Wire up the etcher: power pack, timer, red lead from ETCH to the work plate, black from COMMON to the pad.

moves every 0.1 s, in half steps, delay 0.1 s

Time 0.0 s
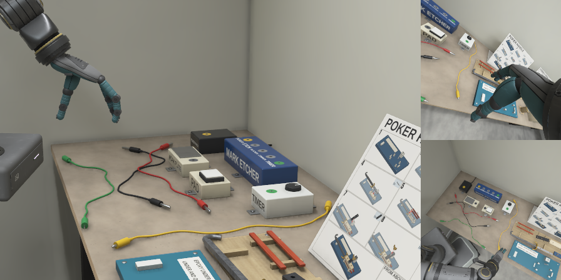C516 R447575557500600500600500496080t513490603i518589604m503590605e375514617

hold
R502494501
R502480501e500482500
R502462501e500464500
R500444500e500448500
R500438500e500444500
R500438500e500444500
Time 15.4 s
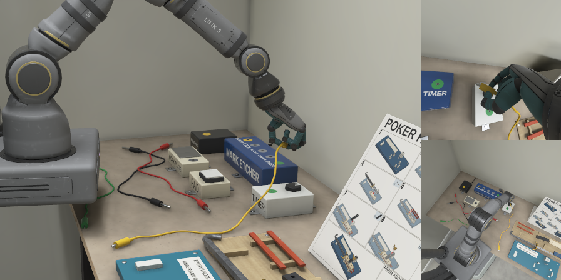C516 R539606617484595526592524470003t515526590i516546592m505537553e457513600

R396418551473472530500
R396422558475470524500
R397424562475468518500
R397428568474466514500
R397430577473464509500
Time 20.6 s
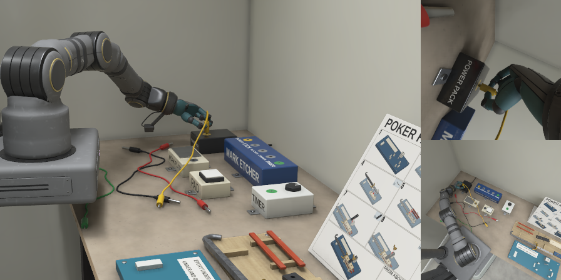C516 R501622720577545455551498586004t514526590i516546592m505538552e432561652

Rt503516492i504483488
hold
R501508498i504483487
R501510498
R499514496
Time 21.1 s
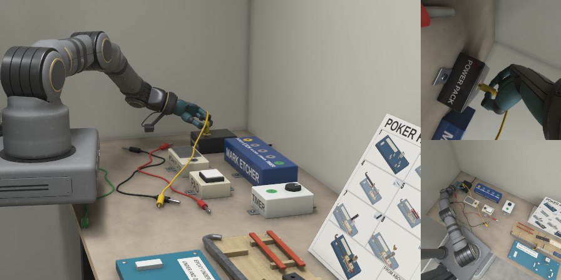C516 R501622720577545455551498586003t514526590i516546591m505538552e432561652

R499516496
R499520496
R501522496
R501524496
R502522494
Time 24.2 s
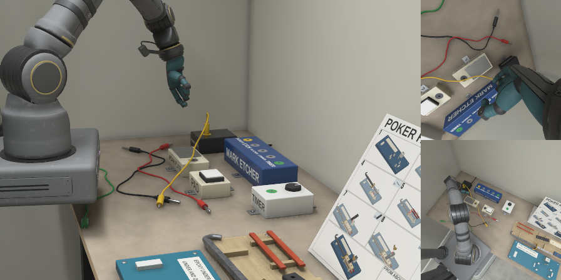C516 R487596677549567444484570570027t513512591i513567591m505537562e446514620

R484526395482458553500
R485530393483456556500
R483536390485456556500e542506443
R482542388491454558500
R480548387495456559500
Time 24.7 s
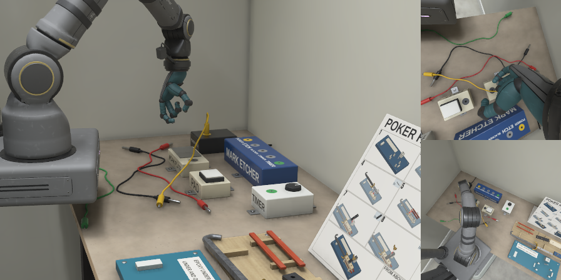C516 R483602655539577450439563549027t513512591i513567591m505537562e452511608

R480552387501456560500
R479558391505458561500
R480564395511458561500
R480570402515460560500
R482574412519462555500
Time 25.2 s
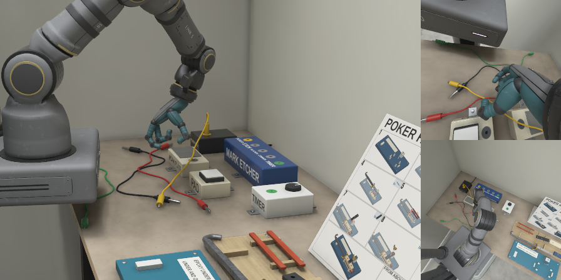C516 R478614633517591461407528525027t513512591i513567591m505537562e462517596

R486572428517468546500
R491566446512476532500
R494556461508486519500
R497538479
hold
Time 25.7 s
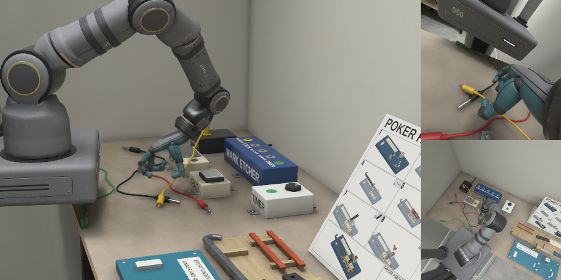C516 R474628621498596472400500509027t513512591i513567591m505537562e472529588

hold
hold
hold
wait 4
R498506483502502501500t501505500i500495500
R498514467504506499500
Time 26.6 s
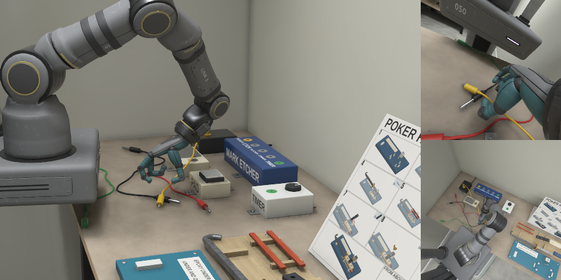C516 R474630621498596472400500508027t513512591i513567591m505537562e473531588

R499526458506508500500i501495500
R500534461508510500500i501495500
R501536473506508500500t500501500
R500532484t500501500
R500524494t500502499i500496499m500500499
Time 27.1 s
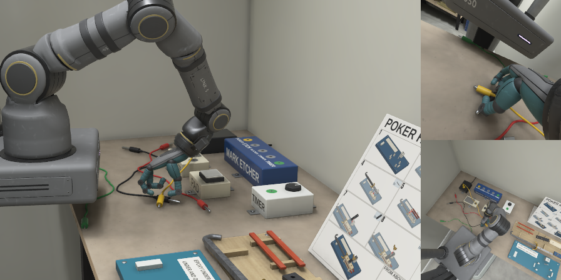C516 R474636614496597476401500514018t514517591i514559591m505537562e473532582

R501516498i500499500m500499500
Rt500503499i500497499m500499500
Rt501508498i501493497m500500498
Rt501501501i500501501m500501501
hold
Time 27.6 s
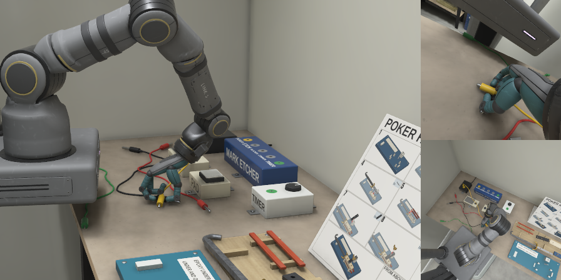C516 R474638613497597477401500514012t514521590i515555590m505536561e474534582

Ri499505502
Rm500500502
hold
Rt500504500i501496500m500500501
R501502498t500505500i501495500
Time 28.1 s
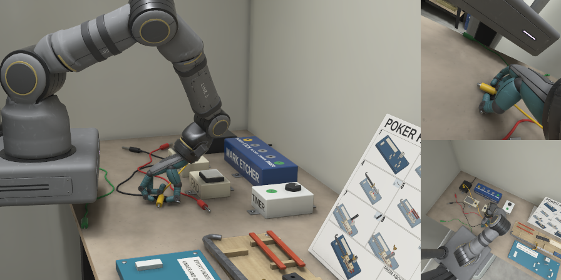C516 R474638614497597477401500514014t515521591i514558592m505537562e474534582

R499504498i501495500
Ri500495500
Rt500502500i500495500
Ri501495500
Rt500498500i501495500
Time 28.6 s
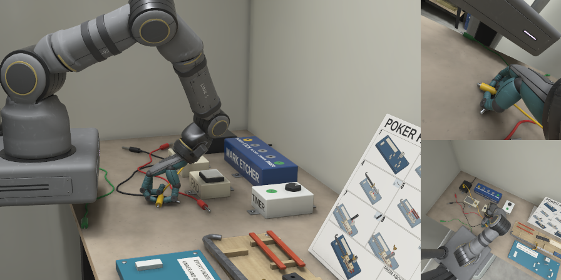C516 R474639613497597477401500514005t515526591i515550592m505537562e474534582

Rt500503498i501496498m499500500
Rt501510495i502491494m500500498
Rt502517491i503486490
Rm500500497
R500500500i502488493
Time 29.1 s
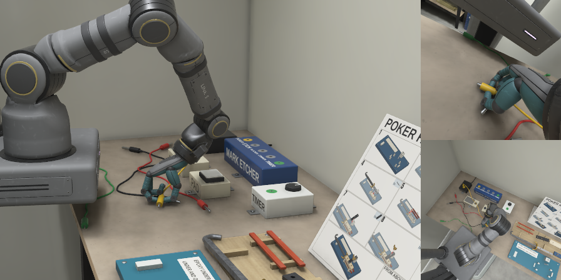C516 R474639613497597477401500514003t515527590i516547590m505537560e474534582

R504486507t501513495i502490495m500500497
R508466517t501510496i502492496
R521448539503508488500t501508497i501493497m500500497
R529440561507518473500
R541442581514530456500m500500498
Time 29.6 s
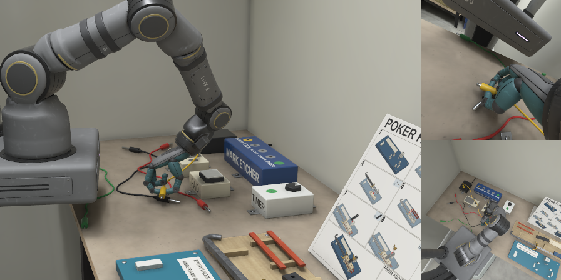C516 R476634617499597477401503516003t515527590i516548591m505537556e473532583

R546448593516536446500m500500498
R551454596521540442500t502510495i502491495
R554458601523542442500t502512494i503489494m500501498
R558460604529544444500t502514492i503487492
R560462604531544446500t502516492i503486491
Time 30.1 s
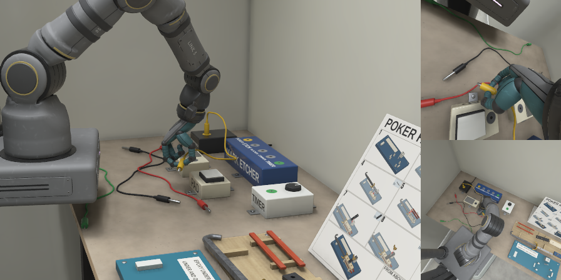C516 R487623637532594485417535543003t515527590i515547591m505538553e465519586

R561464605536544449500t502517491i504485490
R565464606540544450500
R569466609545542454500
R570466611549538455500
R572466612552532458500
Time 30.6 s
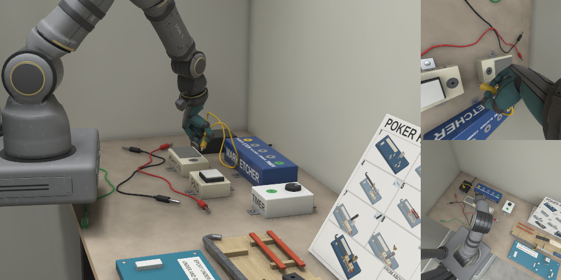C516 R501616659560580493450543575003t515527590i515547591m505538553e457512596

R574466610558524459500
R577470607562514460500
R580474604564506461500
R579484595563500465500
R573498583558496470500
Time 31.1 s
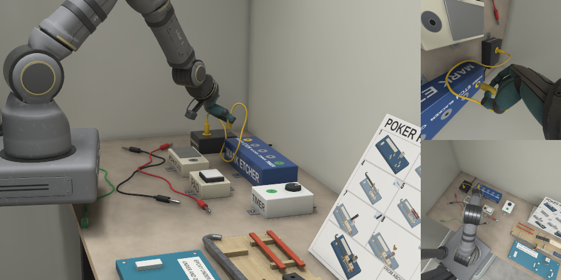C516 R517609683579559514471517594003t515527590i515547591m505538553e456515610

R559516561543496478500
R541534540526496486500
R522534520
R511524507
Rt501512494i502488493
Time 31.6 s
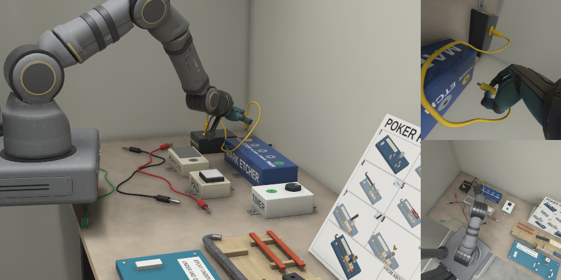C516 R527612695585544528470498595003t515527590i515547591m505538553e467530614

Rt501508497i502493496m500500499
Rt501507497i501493496
hold
R501502498504500501500m500500501
R501508496512500503500
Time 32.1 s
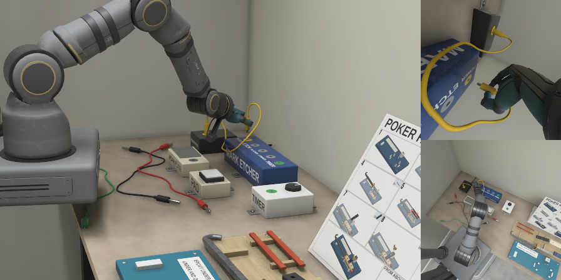C516 R528613695585544528470498595003t515527590i515548591m505538552e467531614

R503516495517500505500
R503520495515500504500
R503522497510500503500
R501520498
R501518498
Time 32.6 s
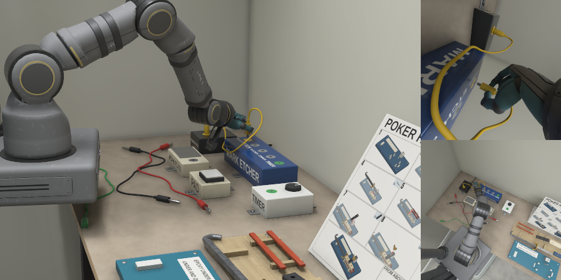C516 R528616694584543532470489595003t515527590i515548591m505538553e470535613

R501516498
R501516498
Rt502509496i502492495
R501512498t502510495i502490494
Rt503512495i502488493
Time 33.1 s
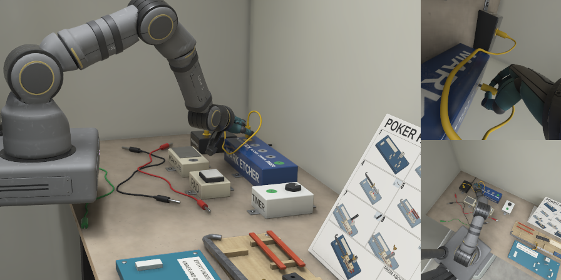C516 R528619694585543532470488595003t514527590i516548591m505538553e471538614

Rt503514494i502487492
Rt504515493i503485491
Rt504517491i502484489
hold
R501508496
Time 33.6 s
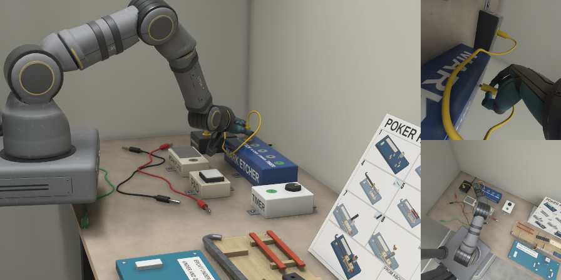C516 R528619694585543532470488595002t513528589i516547591m505538553e471538614

R501510496t505517491
R501514496
R501518498
R501522498
R501524498
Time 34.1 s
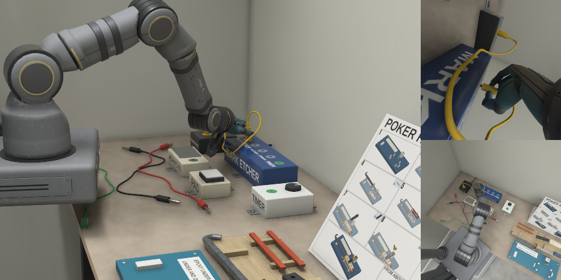C516 R528619694585543532470488595002t513528589i516548591m505538553e471539614

R501526496
R501520496
hold
Rt504516491i503483489
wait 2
R501510498t503512494i502488493
R501502498t501503499i500496499
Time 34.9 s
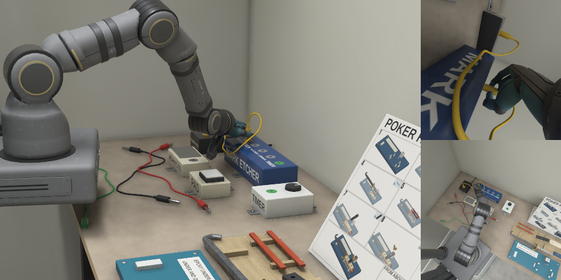C516 R528621694585542532470488595002t512528589i516548591m505538553e472540614

R501498498t501499500i500500501
R499494498t501499500i500501500
R486482490t500498500i500501499
R470468482t500497500i500502499
R445448473497502510500t500494500i499507499m500499502
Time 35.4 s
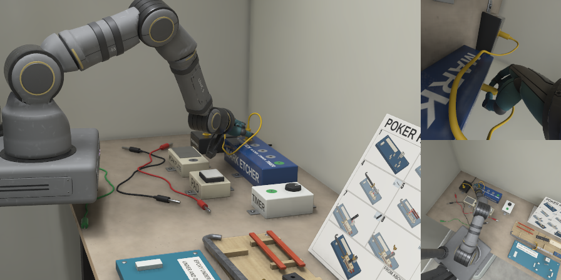C516 R528620694584543532470489595005t512526589i515550592m505538553e471538614

R427434471494504523500t500489501i498514500m500499505
R411432475489508543500t500488502i498515500m500498506
R401438484485512556500t501491501m500499506
R390450494485518564500m500500505
R382462502487524567500
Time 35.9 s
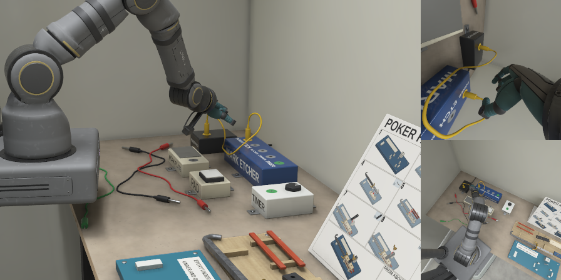C516 R513609689576560526476488596025t512513591i513566591m505536559e462520609

R374476506489530565500
R373486510492534562500
R374498508497538557500
R376506507503540552500
R375514504510544548500
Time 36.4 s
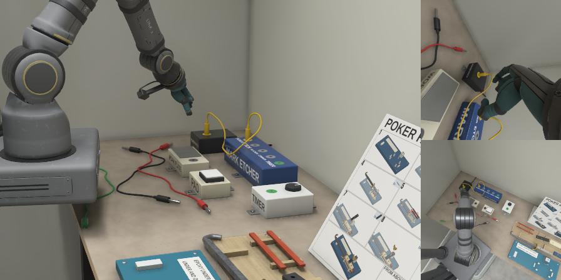C516 R486605690545589509502489599028t513511591i513567591m505537562e445508611

R374518500515548545500
R373524494520550542500
R373528489524550541500e479498509
R374534486526548542500
R375538482528546543500
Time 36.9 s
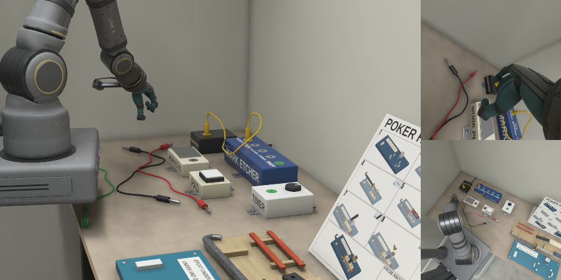C516 R459609690517598509538485591028t513511591i513567591m505537562e434505614

R376542478530542545500
R376544476529540547500
R379548474526536550500
R385552474524532552500
R395554475522526549500
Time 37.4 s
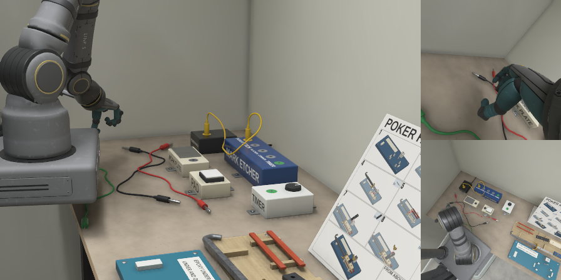C516 R432618687491596528569486571028t513511591i513567591m505537562e437509620

R409554478519522544500
R431552486512516532500
R454546494
R476532498502504509500
hold
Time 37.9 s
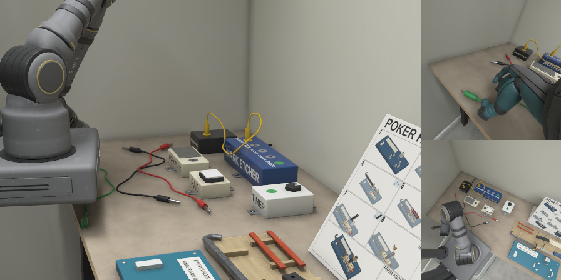C516 R414628684471586541581499559028t513511591i513567591m505537562e443522633

hold
R501500498
hold
hold
R493504513t501505500i501495501
R485512525
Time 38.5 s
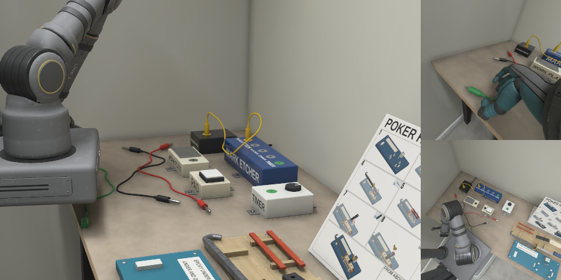C516 R412631684470586542581500558028t513512591i513567591m505537562e443525635

R481524532i501495500
R482532528501502498500i500495500
R489536518t500501500i500496500
R496532507
R499522502t500503499i501495498
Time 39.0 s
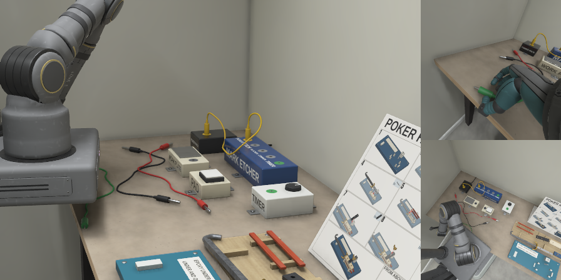C516 R408637690471586542582500557019t514517591i514559592m505537562e441531640

R501514498t500501500i500499500
Rt500502499i500498499
Rt501507498i501494498m500500498
Rt500501500i500499500m500500501
Rt500500501i499503501m500500501
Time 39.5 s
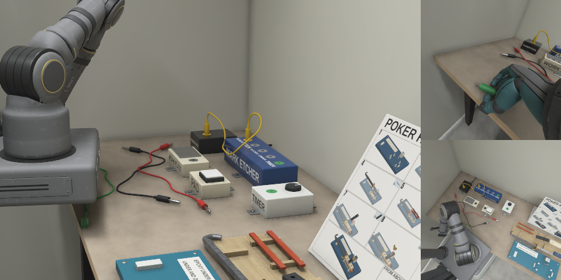C516 R408639690471586542582500557011t514522589i515554590m505537561e441534642

hold
hold
Rt501504500i501495500
Rt501505500i501495500
Ri501495500
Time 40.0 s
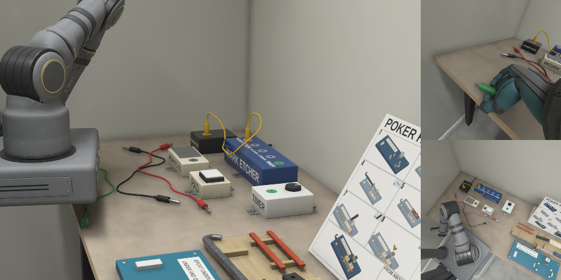C516 R408639690471586542582500557011t514522591i515556591m505537562e441534642

Rt500503500i500495500
Ri500495500
Rt500502500i500495500
Rt500497500i500497500
Rt501504497i501495497m500500499
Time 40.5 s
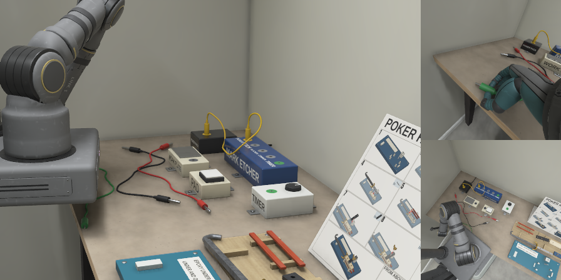C516 R408639690471586542582500557005t514526591i515550592m505537562e441534642

Rt501512494i502489493m500500497
Rt502518491i503486490
Rm500500497
Rt502517492i503485491m500500497
hold
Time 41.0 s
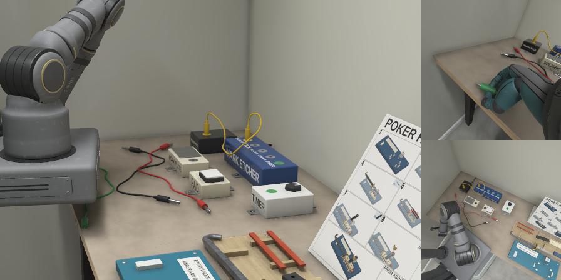C516 R408640690471586542582500557002t515527589i516548591m505537559e441534642

Rt502517491i503484490m500500497
hold
hold
R507478496m500500498
R515454491499500498500
R527428484495502488500
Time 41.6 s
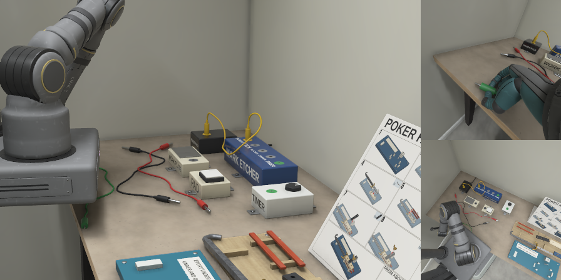C516 R408639690471586542582500557002t514528590i516548591m505537555e441534642

R539416477487504478500m500501499
R551410472479506468500
R561410466473510460500
R572410461470512455500
R581412457468514455500
